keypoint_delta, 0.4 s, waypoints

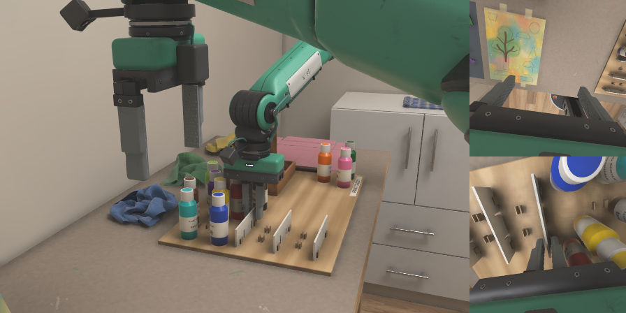R 34 384 853, 0 100 0, -93 0 36, 13. L -74 143 480, 0 100 0, 37 0 93, 110. Base. Camera 1242, 0 30 95, 100 1 0

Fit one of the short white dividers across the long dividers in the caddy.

R500500500488500505512499496 L500500500500501500500501500 B500500500
